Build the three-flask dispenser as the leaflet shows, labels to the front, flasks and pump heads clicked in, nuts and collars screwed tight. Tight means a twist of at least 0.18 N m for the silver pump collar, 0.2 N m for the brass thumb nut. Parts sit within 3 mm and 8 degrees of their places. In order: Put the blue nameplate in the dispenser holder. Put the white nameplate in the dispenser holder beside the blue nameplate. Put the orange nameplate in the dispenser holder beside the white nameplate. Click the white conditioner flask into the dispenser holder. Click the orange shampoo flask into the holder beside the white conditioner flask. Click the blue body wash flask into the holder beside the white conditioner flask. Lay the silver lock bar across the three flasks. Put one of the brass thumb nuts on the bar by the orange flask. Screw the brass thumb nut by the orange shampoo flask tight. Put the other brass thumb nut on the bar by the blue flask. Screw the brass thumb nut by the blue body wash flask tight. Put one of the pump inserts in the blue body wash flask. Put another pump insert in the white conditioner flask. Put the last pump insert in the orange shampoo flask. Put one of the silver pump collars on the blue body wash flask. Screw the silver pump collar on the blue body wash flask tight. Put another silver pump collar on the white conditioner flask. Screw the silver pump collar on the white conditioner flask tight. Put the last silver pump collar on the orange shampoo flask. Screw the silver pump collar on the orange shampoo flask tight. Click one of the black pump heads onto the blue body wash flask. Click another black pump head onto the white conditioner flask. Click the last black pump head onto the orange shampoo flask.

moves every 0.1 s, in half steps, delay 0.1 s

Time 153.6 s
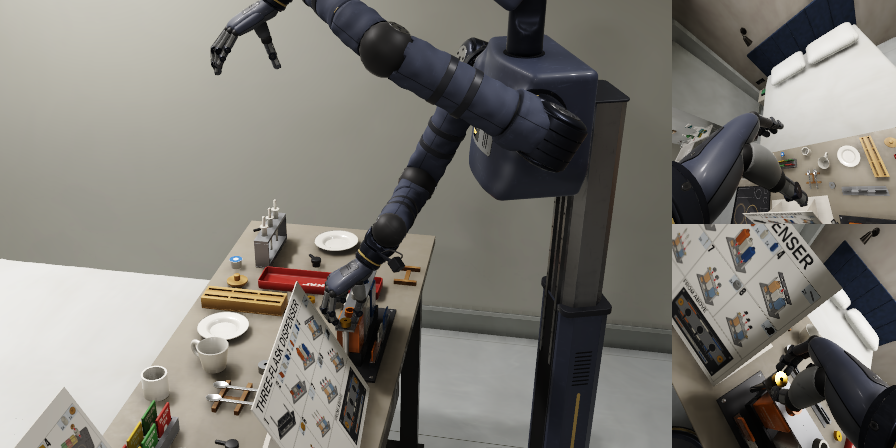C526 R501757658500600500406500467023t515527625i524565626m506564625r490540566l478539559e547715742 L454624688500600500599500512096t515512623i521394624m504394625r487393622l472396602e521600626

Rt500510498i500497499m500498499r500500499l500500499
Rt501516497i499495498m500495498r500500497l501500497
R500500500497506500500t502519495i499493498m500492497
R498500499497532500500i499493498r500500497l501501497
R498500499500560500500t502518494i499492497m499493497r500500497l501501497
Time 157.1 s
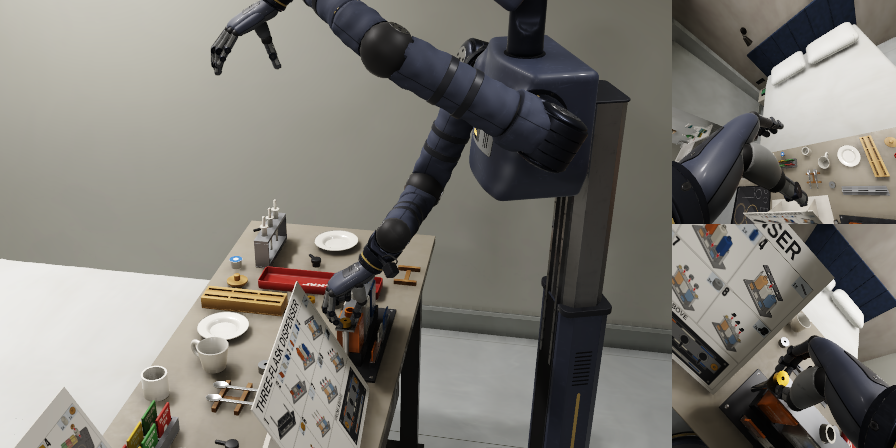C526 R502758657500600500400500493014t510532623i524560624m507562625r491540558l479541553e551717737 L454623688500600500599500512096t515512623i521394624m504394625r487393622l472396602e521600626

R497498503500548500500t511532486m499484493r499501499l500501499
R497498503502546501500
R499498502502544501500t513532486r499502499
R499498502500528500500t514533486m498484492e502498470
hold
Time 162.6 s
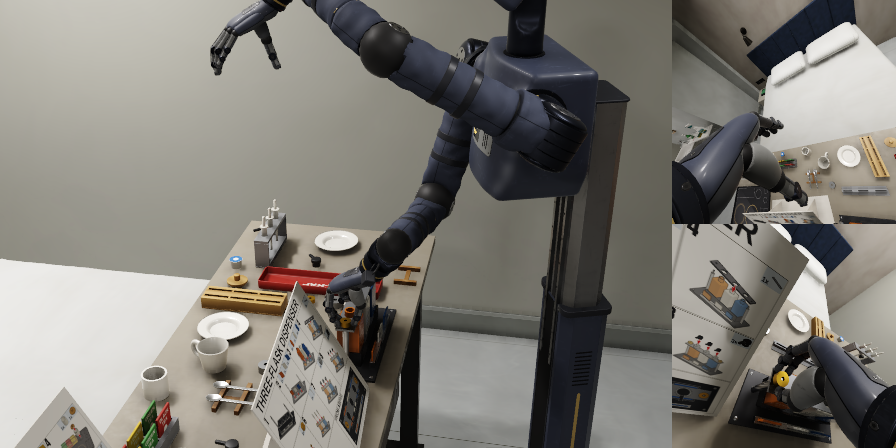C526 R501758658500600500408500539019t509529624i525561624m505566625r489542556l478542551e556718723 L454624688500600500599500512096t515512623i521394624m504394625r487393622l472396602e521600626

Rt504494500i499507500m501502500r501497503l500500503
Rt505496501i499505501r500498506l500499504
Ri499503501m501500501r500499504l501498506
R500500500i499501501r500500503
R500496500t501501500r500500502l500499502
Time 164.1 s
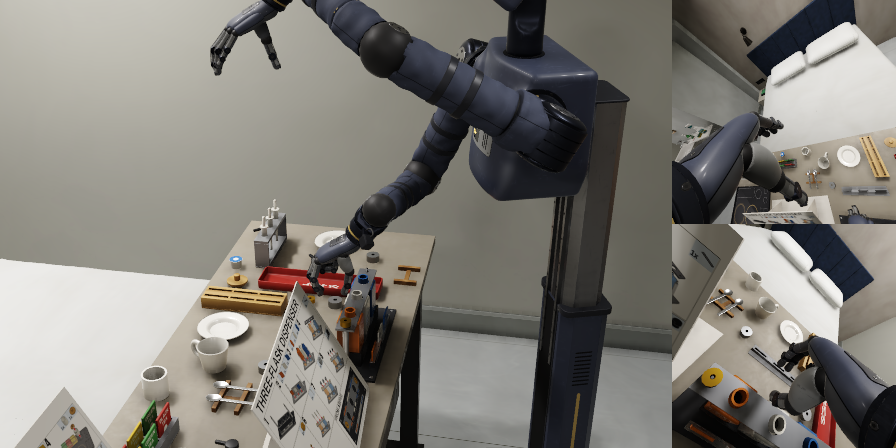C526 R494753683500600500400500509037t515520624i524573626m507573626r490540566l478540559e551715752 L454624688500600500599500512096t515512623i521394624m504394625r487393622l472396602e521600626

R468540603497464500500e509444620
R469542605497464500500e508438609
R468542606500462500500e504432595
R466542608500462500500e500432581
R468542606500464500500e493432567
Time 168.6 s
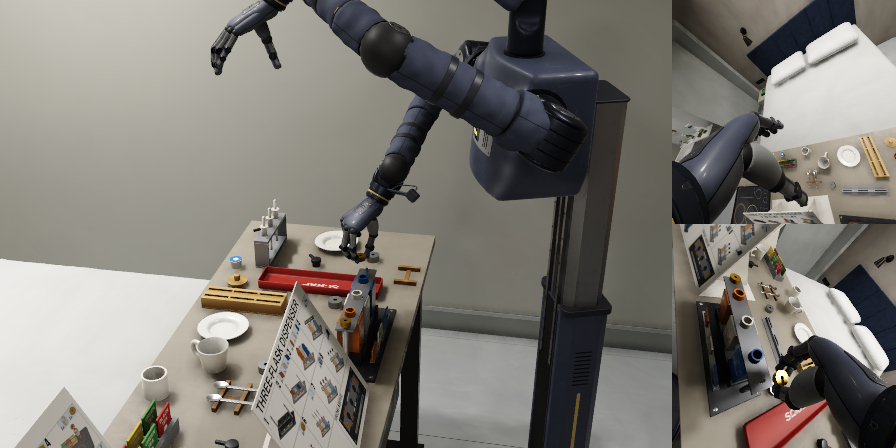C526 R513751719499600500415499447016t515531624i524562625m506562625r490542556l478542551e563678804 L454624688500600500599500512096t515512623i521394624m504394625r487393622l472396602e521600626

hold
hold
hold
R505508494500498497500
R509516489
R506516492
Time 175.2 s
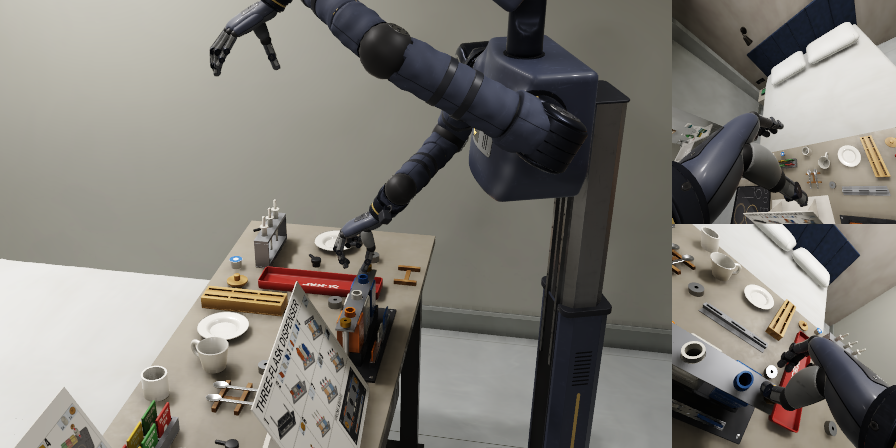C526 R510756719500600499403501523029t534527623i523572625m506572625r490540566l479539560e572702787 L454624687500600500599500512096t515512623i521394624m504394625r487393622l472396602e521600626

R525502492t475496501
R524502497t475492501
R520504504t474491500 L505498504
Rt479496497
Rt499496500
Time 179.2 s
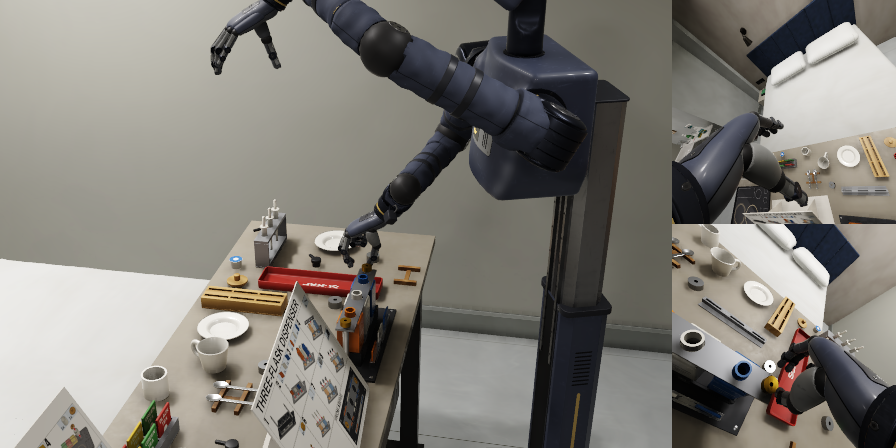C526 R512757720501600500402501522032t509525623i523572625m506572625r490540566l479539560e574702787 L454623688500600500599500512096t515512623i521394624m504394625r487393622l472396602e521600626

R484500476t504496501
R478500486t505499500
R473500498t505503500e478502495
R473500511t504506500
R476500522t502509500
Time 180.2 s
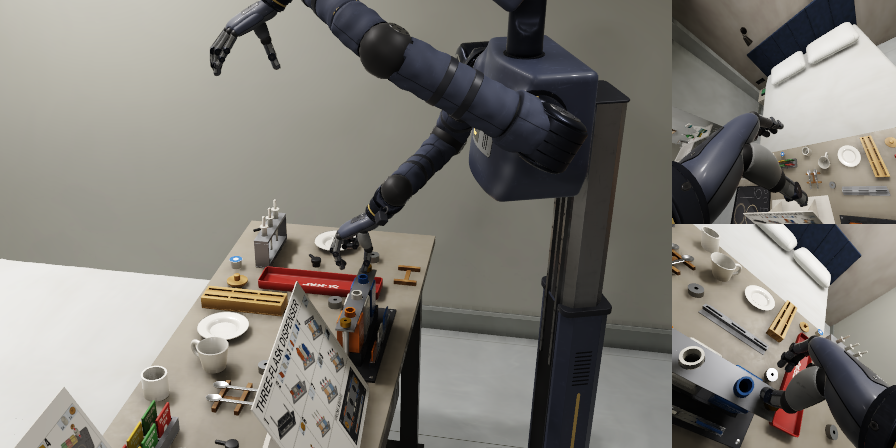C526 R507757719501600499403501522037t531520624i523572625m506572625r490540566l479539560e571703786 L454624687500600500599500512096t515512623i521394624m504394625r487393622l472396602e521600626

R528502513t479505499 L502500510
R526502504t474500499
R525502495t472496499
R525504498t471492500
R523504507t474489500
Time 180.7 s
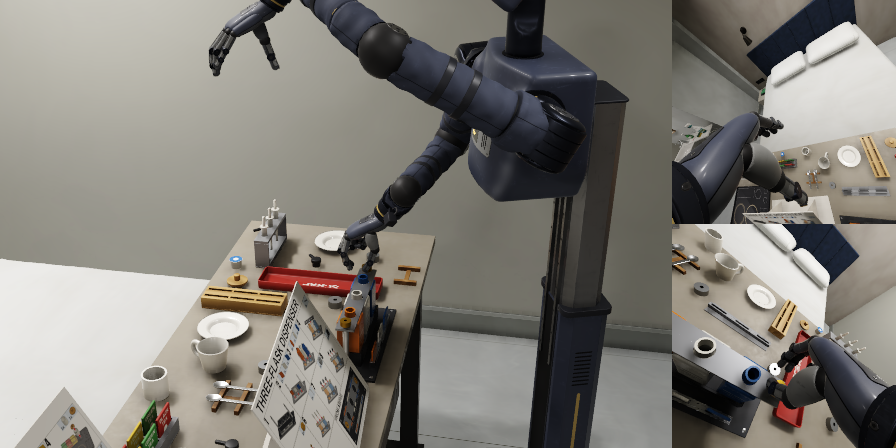C526 R512757717500600499403500523024t526533622i523572625m506572625r490540566l479539560e574704784 L454624687500600500599500512096t515512623i521394624m504394625r487393622l472396602e521600627

Rt480496498 L505498504
Rt503497501 L499500502
Rt513499502
R500500494t515499502
Rt509500501 L501500496
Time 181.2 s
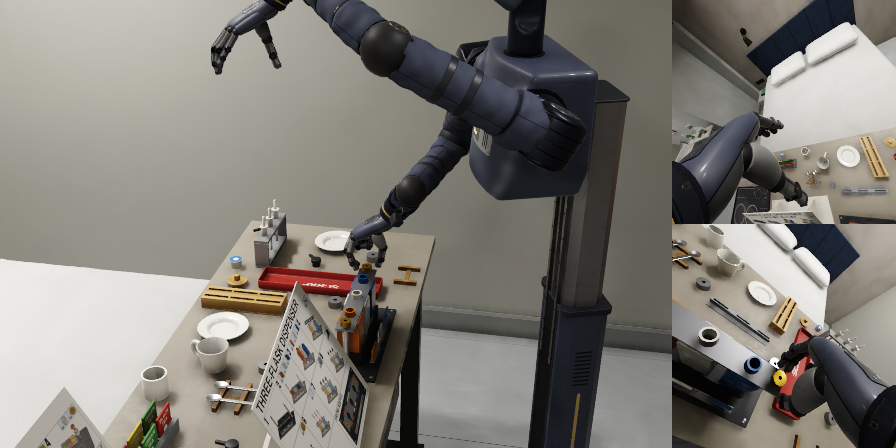C526 R515757718501600500403501522035t503522623i523572625m506572625r490540566l479539560e576704785 L454623689500600500599500512096t515512623i521394624m504394625r487393622l472396602e521600627

R500498500
R495498503
R489500504 L500500503
R481500494
R477500483e479510485
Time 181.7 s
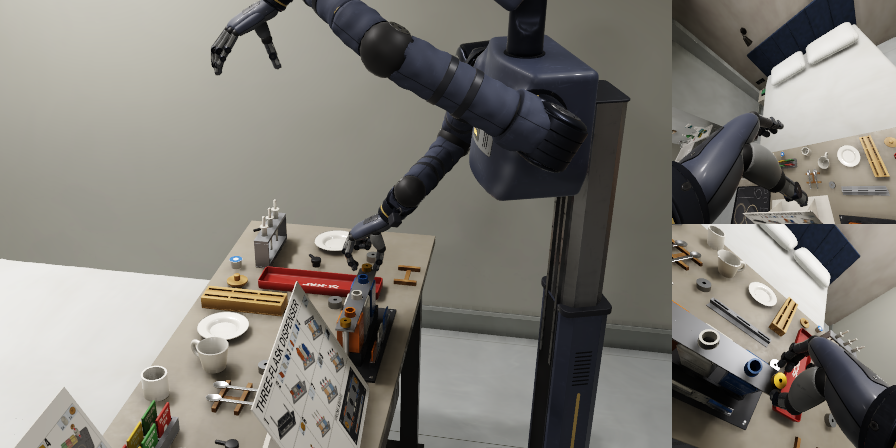C526 R514757718501600500402501522035t515521624i523572625m506572625r490540566l479539560e575704785 L454624688500600500599500512096t515512623i521394624m504394625r487393622l472396602e521600626

R473498485
R471500497t501504499
R473500511t501506499
R478500523t499509499
R489500532t497509499
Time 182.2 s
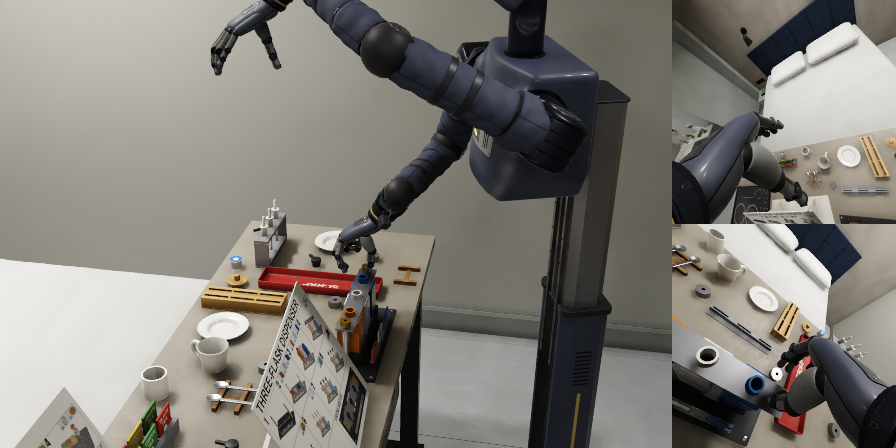C526 R508757715501600500402501522040t518516625i523572625m506572625r490540566l479539560e570705782 L454624688500600500599500512096t515512623i521394624m504394625r487393622l472396602e521600626

R502500535t493509499
R515502531
R528504523t488499500
R533504507t491494501
R533502492t494491501
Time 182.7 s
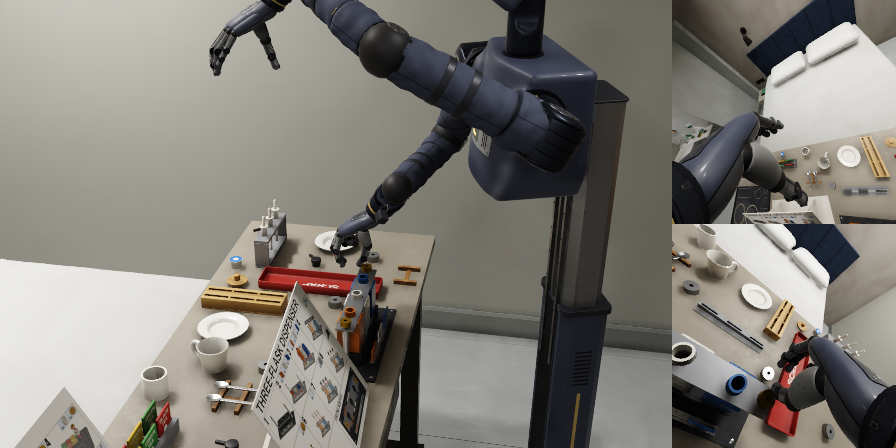C526 R508757722500600500403500522025t515532623i523572625m506572625r490540566l479539560e572701787 L454624688500600500599500512096t515512623i521394624m504394625r487393622l472396602e521600626

R521500478t498492501
R510500472t501493501
R495500472t503496501
R485500477t505499501
R476500488t506501500e480508486
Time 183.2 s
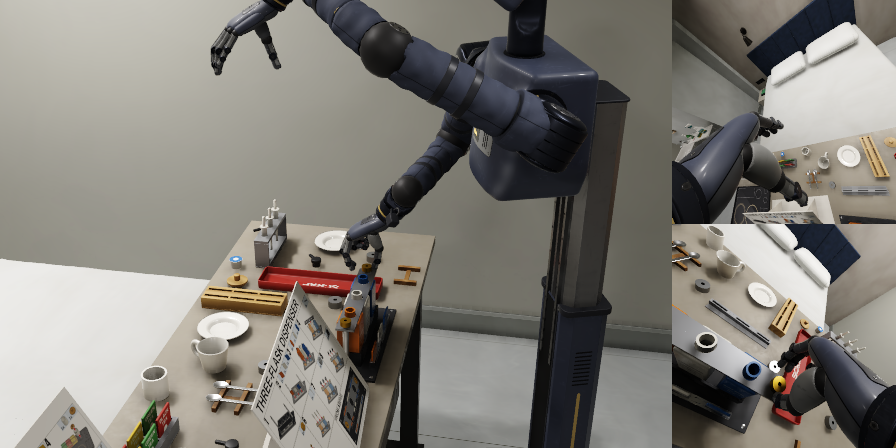C526 R512757717501600500402501522038t509519624i523572625m506572625r490540566l479539560e574704784 L454624688500600500599500512096t515512623i521394624m504394625r487393622l472396602e521600626

R471500497t507505500e478502495
R471500510t505508499
R475500521t503511499
R487500531t499512499
R502500535t495511499
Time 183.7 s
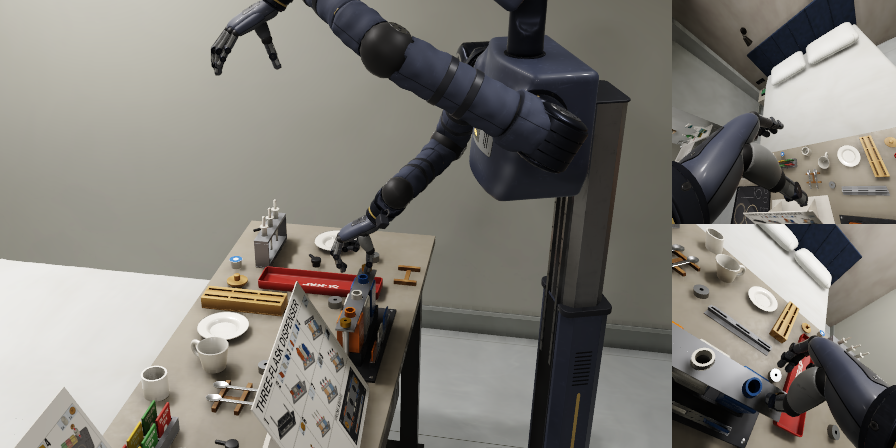C526 R507757716501600499402501522040t521516625i523572625m506572625r490540566l479539560e570705783 L454624688500600500599500512096t515512623i521394624m504394625r487393622l472396602e521600626

R515502531
R528504523t489500500
R532504509t490495501
R532504493t492490501
R528502479t496487502
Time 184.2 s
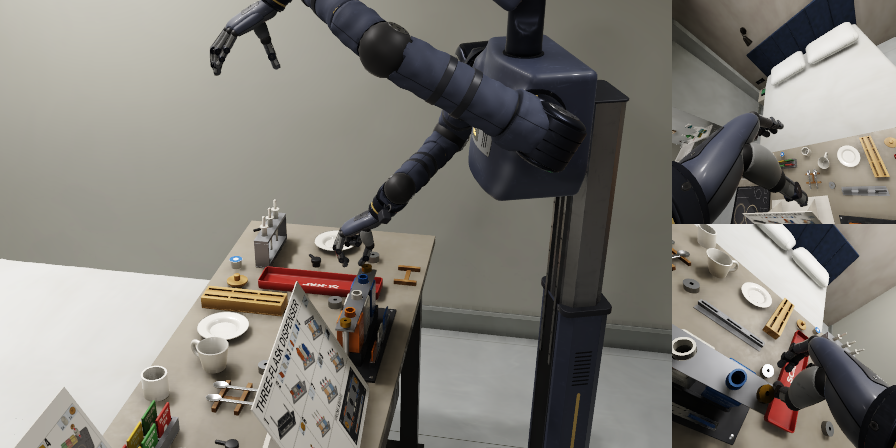C526 R509757722500600500403500522022t517534622i523572625m506572625r490540566l479539560e573701787 L454624688500600500599500512096t515512623i521394624m504394625r487393622l472396602e521600626

R522502471t500486502
R517500477t503488502
R515500489t505494501
Rt504501500
hold
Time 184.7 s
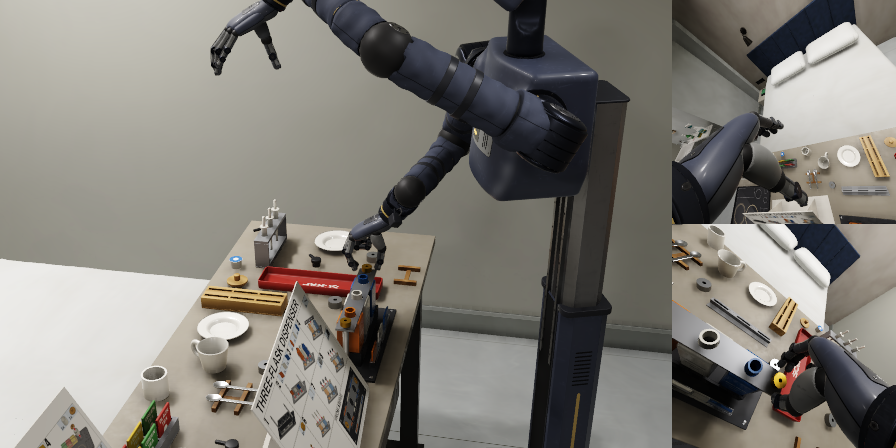C526 R515757717501600500402501522039t512518624i523572625m506572625r490540566l479539560e576704785 L454624688500600500599500512096t515512623i521394624m504394625r487393622l472396602e521600626

Rt502504500
hold
hold
R494500500
R487500500
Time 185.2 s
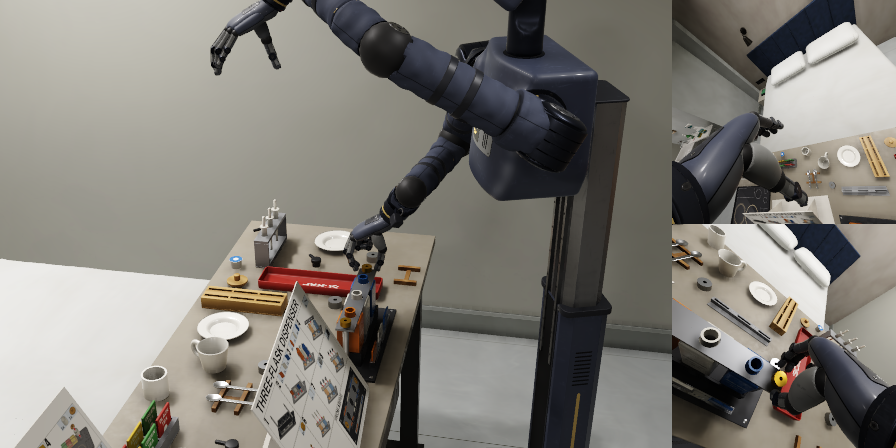C526 R515757717501600500402501522035t515522624i523572625m506572625r490540566l479539560e576704785 L454624688500600500599500512096t515512623i521394624m504394625r487393622l472396602e521600626

R482500493
R478500486e479508485
R473500488
R470500495
R471498510t501507499
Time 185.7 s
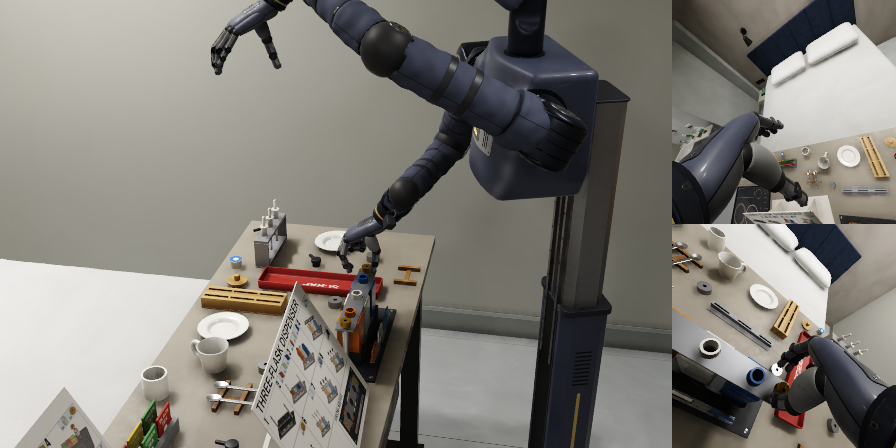C526 R511757715501600500402501522040t514516625i523572625m506572625r490540566l479539560e572705782 L455623688500600500599500512096t515512623i521394624m504394625r487393622l472396602e521600626

R476498522t500509499
R487500531t497510498
R502502535t493509498
R517502533t489506499
R528502523t487500500
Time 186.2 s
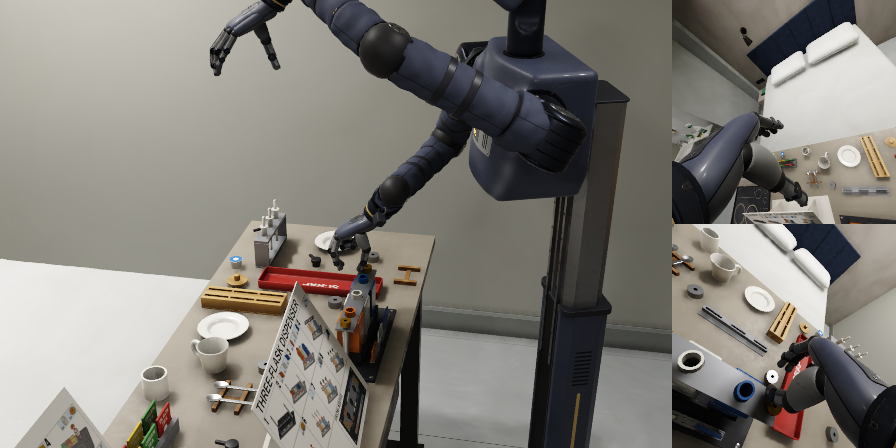C526 R506757719500600499403501522030t524527623i523572625m506572625r490540566l479539560e571703785 L454624687500600500599500512096t515512623i521394624m504394625r487393622l472396602e521600626

R533504507t490495501
R531502492t494492501 L503498500
R524500478t498490502
R515500473t502494501
R512500479t505495501
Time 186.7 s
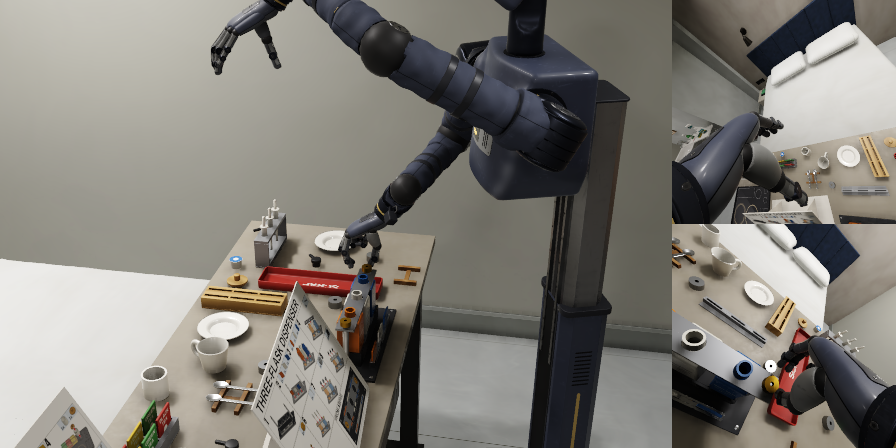C526 R513757720501600500403501522032t508524623i523572625m506572625r490540566l479539560e575702786 L454623688500600500599500512096t515512623i521394624m504394625r487393622l472396602e521600626

R512500492t506499500
R508500499t504500500
Rt502501500
R503500500
hold
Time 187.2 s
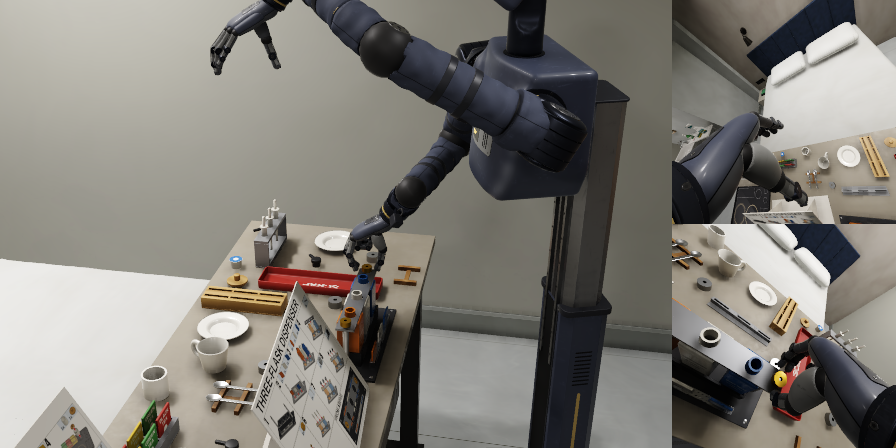C526 R515757718501600500402501522036t515521624i523572625m506572625r490540566l479539560e576704784 L454624688500600500599500512096t515512623i521394624m504394625r487393622l472396602e521600626

R500500500500492500500t500503500i500498500m500497500
R498500499500456500500t501504500m500499500e477458546
R500500500500418500500t500502500i500498500m500498500
R502500501498400499500t500504500i500496500m500496500
R500498500497404500500i500496500
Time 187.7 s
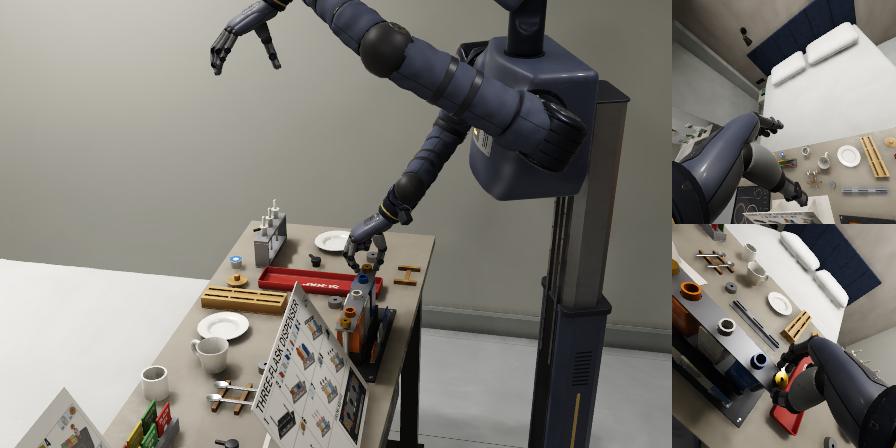C526 R515758717501600501400501490030t515524624i523570625m506570625r490540566l479539560e572696793 L454624688500600500599500512096t515512623i521394624m504394625r487393622l472396602e521600626

R499498502497440500500t500504500i500496500m500496500
R500498500497478500500t500504500i500496500m500496500
R501498498i500496500m501496500
R500498500500506500500t500504500m501496500
R500500500500542500500t501504499m500499500r500500499e517534480
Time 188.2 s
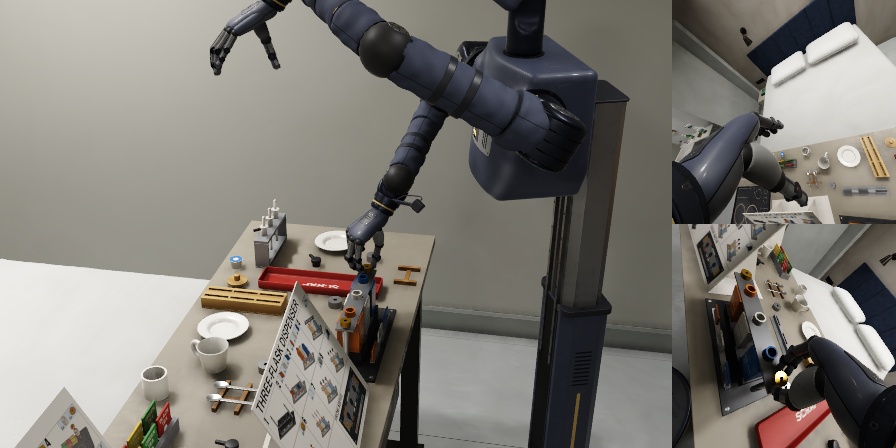C526 R515757717500600500415500447021t515528624i523564625m506565625r490540566l479539560e565683801 L454624688500600500599500512096t515512623i521394624m504394625r487393622l472396602e521600626

R500500500500580500500t501511497i499496498m499497498r500500497l500500497
R500500500500596500500t502518494i499492497m499494497l501500497
R498500499502600501500t502513496i499494498m500496498l501500499
R498498499503602500500t503503499i500499500m500499500r500500501l500500501e535594396
R498498499503596500500t503497501i500502501m500502501r500500502
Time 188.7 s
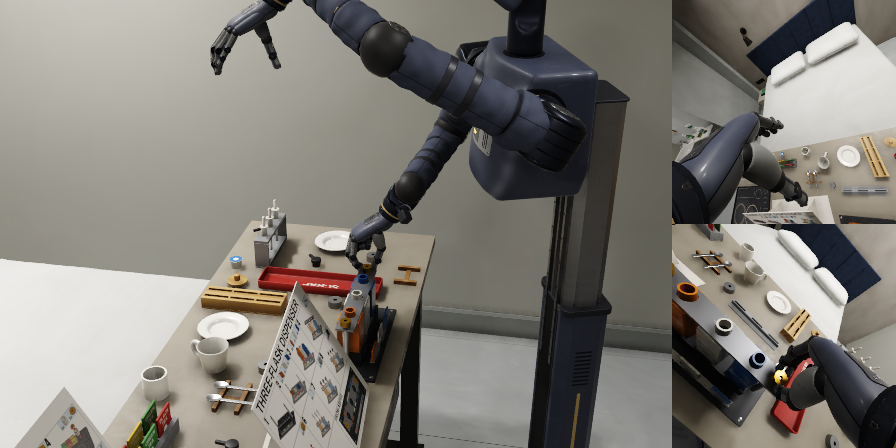C526 R515758717501600499401501511016t511531623i524562625m506562624r490540563l479539557e575701788 L454623688500600500599500512096t515512623i521394624m504394625r487393622l472396602e521600626

R498498499503560500500t504496501i500503501m500504501l500500502
R500500500503522500500t502496500i500504500m500505500
Rt501496500i500504500m500505500l500500501
Ri500504500
hold
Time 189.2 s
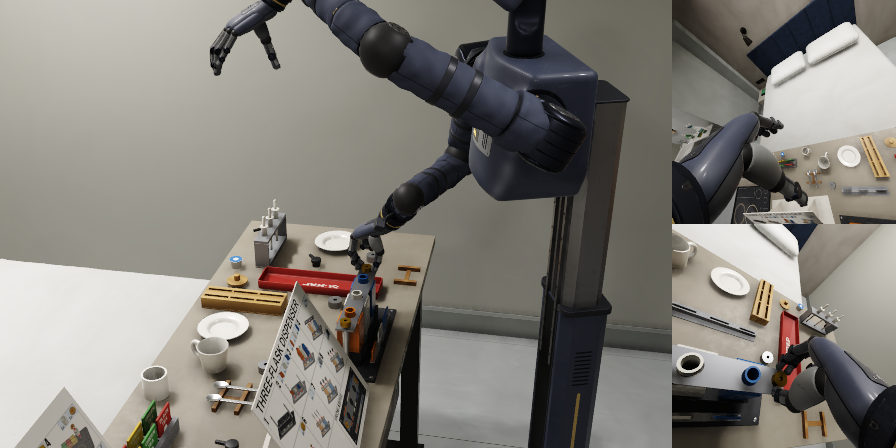C526 R515757717501600500416501554024t514527624i524566626m506566625r490540565l479539559e579712773 L454624688500600500599500512096t515512623i521394624m504394625r487393622l472396602e521600626

Rr500500501
R500500497500496500500
R498498499500464500500
R499496502500432500500t501500500e478444581
R500496503498416499500
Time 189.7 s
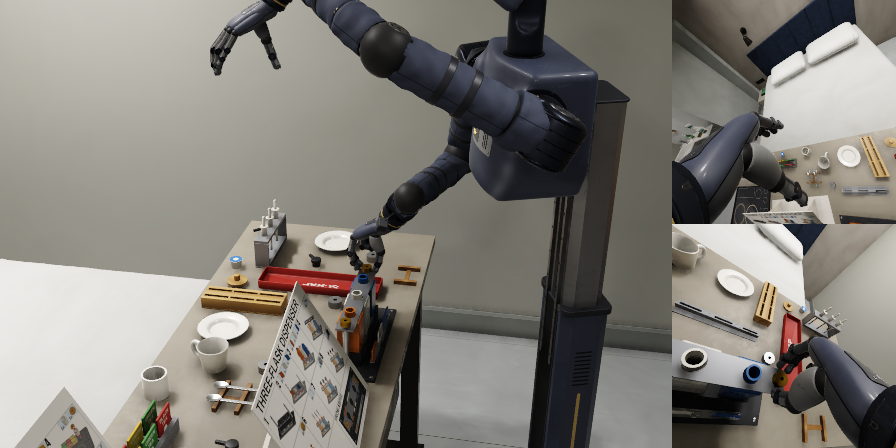C526 R515757717501600500410500544029t514524624i524569626m506569625r490540566l478539560e578710777 L454624688500600500599500512096t515512623i521394624m504394625r487393622l472396602e521600626

R502500501498412499500t500504500i500495499m500497500
R501504498497412500500t500511500i500488499m500489500
R501506498497420500500t500511500i500489500
R500502500497450500500t501507498i499497499m500497499r500500499l501500499
Rt502519493i498493497m500496497r500500497l501500497
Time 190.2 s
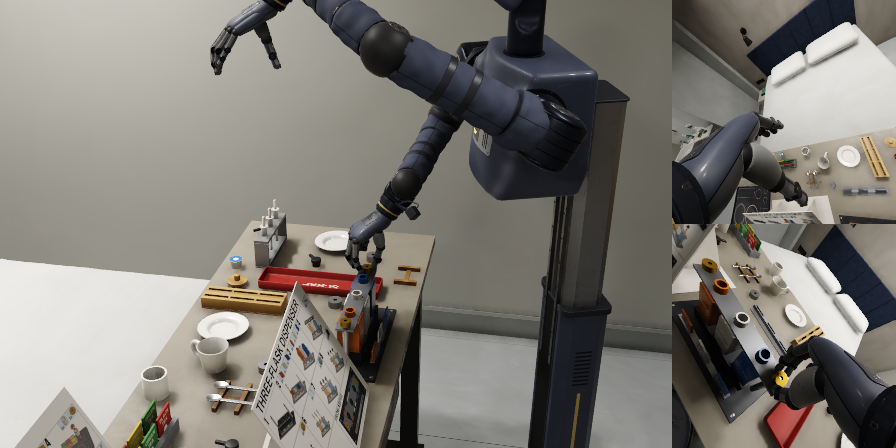C526 R515758717501600501403501475018t515529625i524563625m506563625r490540566l478539560e569690797 L454624688500600500599500512096t515512623i521394624m504394625r487393622l472396602e521600626

Rt503531486i497487494m500491494
Rt503531486i497485494m500489494r500500497
Rt503532486i497482493m500486494r500500497l501500497
R497498497500502500500t502531486e493500499
R497498497500520500500r500500497e505516488
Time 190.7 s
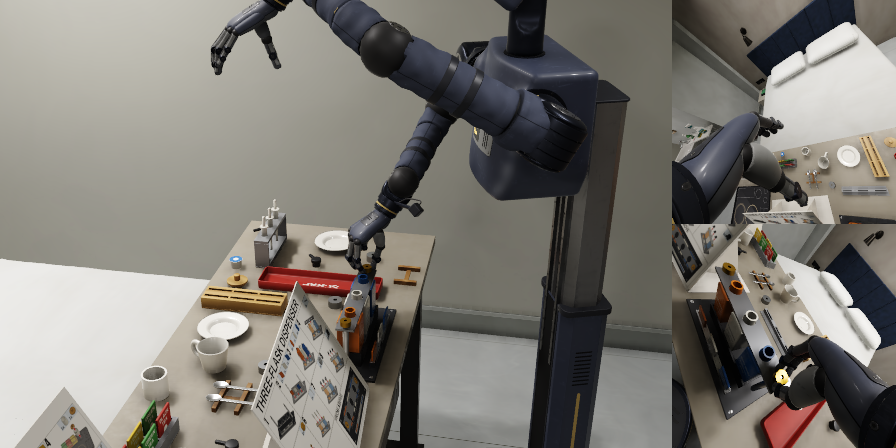C526 R516758717501600500408500461014t516533623i524563625m506562624r490540563l479539557e568687799 L454624688500600500599500512096t515512623i521394624m504394625r487393622l472396602e521600626

R498498499500542500500m499487494r500500497l500500498
R498498499502552501500
R497500500502552501500
R499500502502552501500t508532486i497484494r500501498l500501498e519548456
R497500503503552500500
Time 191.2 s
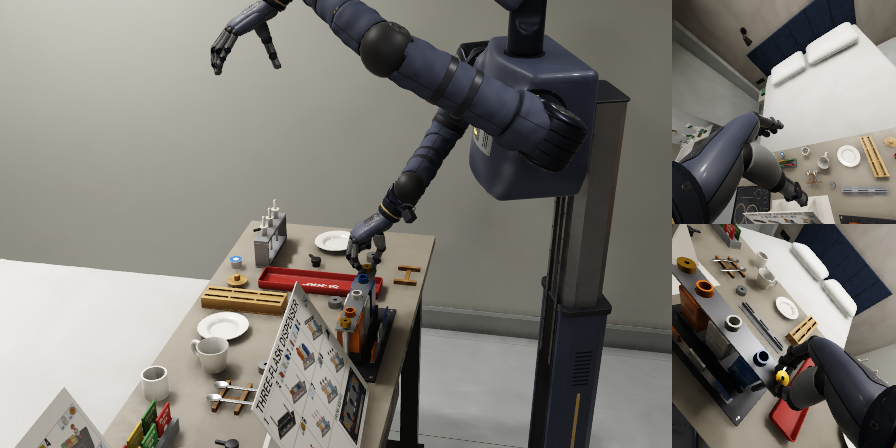C526 R515758717501600500401501490014t511532623i524561625m506562624r490540559l479539553e573697792 L454624688500600500599500512096t515512623i521394624m504394625r487393622l472396602e521600626

R497500503501552498500
R499498504500552500500t512532486m499485493r499501499l500501499
R500498503502554501500
R500500503503550500500t514532486r499502499
R500498500501530498500e501522464
